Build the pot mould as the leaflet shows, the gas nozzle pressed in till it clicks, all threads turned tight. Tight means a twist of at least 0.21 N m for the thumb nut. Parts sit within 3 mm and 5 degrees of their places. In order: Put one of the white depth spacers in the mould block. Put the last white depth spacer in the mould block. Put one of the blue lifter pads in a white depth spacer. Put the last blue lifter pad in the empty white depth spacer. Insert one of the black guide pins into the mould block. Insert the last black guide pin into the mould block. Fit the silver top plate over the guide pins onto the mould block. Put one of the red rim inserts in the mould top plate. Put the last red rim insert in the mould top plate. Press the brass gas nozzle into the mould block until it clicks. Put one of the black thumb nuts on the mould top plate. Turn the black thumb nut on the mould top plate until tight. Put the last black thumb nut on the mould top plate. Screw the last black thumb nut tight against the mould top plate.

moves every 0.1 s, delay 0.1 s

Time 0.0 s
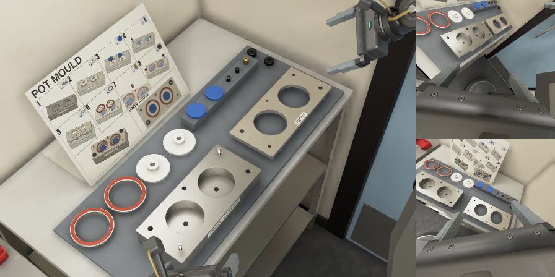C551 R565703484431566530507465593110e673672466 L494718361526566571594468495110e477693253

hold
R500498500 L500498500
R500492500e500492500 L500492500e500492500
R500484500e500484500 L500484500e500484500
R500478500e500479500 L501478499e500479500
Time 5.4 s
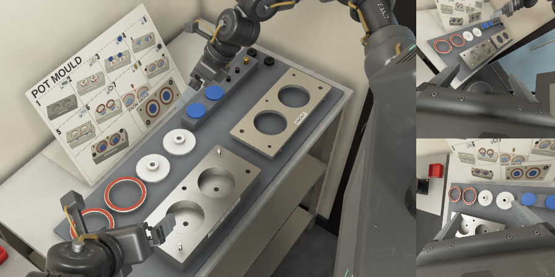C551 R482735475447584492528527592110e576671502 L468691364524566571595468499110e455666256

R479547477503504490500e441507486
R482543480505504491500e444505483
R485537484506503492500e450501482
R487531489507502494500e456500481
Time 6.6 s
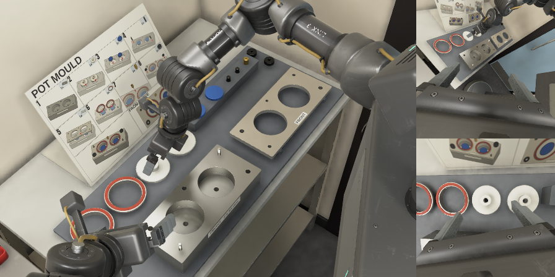C551 R465771461469594514542500591110e527675486 L468691364524566572595468499110e455666256

hold
hold
R498505501500500500475
R496511502500501500460
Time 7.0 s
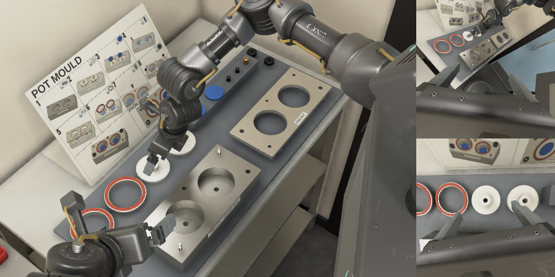C551 R465771461469594514542500591110e527675486 L468691364524566572595468499110e455666256

R495514503500501500460
R494514502500500500460
R494516502499500500460
R494517502500500500472
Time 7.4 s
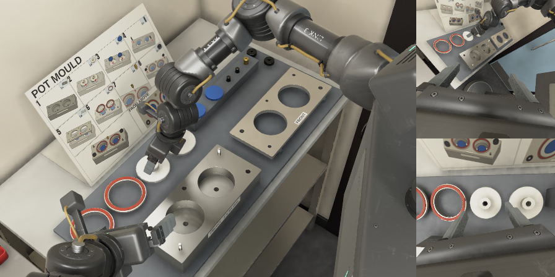C551 R463777462469594515543500590076e525678484 L468691364524566572595468499110e455666256

R494519503
R494519503
R496512502
hold
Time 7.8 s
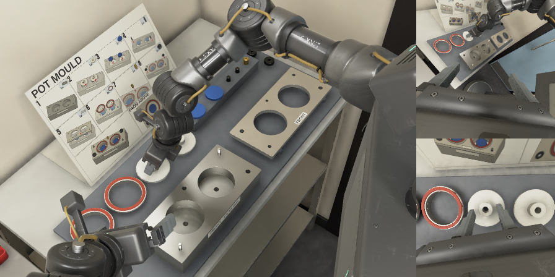C551 R460785464470594515543500590048e523684482 L468691364524566572595468499110e455666256

hold
R501500499500500501460
R500500499500500501460
R500500500500500500460
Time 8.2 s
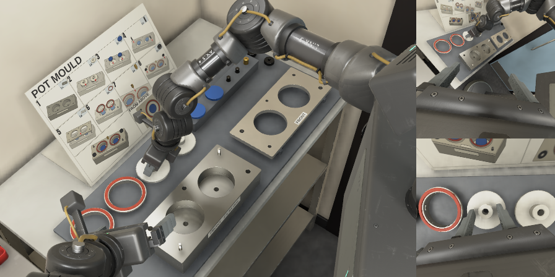C551 R460786464469594515543500591048e523684481 L468691364524566572595468499110e455666256

hold
R500500500500500500468
hold
hold
hold
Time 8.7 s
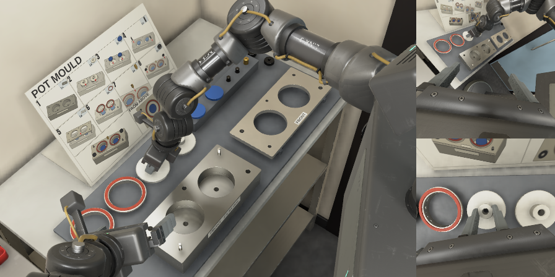C551 R460786464469594515543500591030e524684482 L468691364524566572595468499110e455666256

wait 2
R500489500
R501477500
R500467500500499500500e502476506
R502463497500497500500
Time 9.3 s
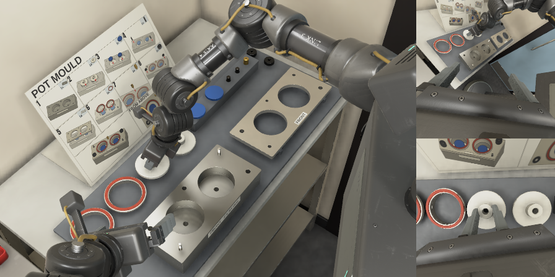C551 R460780464469594514542500591030e524682483 L468691364524566572595468499110e455666256

R506460489500495500500
R511461479499493499500
R516471468500492499500
R520483459500492500500
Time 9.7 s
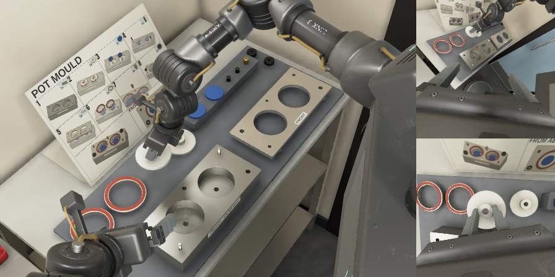C551 R463763458468594511535501594030e526671486 L468691364524566572595468498110e455666256

R522493455500493500500
R523498454500493499500
R524501454500494499500e478499483
R524502454500494500500
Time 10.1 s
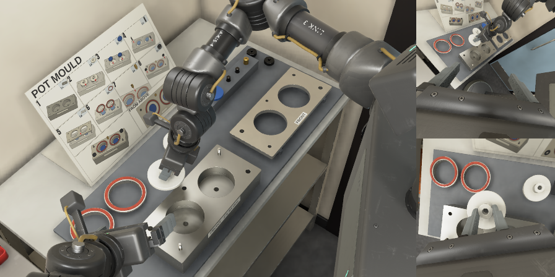C551 R472761438467594508524500597030e522669483 L468691364524566572595468499110e455666256

R522508456500493500500
R520515461499493499500
R514520474499494499500
R507520487500495500500
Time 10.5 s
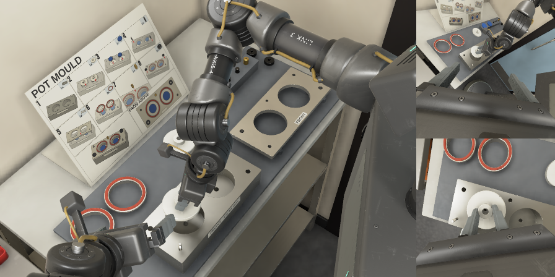C551 R481765421466594505515500599030e512672473 L468691364524566572595468499110e455666256

R503513495
R501505499
hold
R500499500500499500500
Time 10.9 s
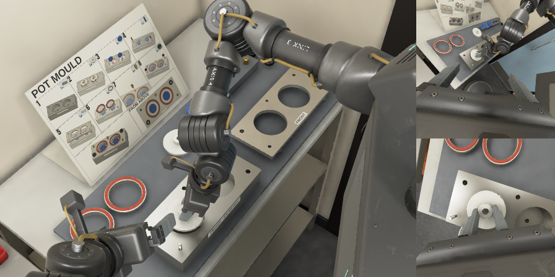C551 R482770419466594504512500599030e511677471 L468691364524566571595468499110e455666256

hold
R500500500
hold
R500502500
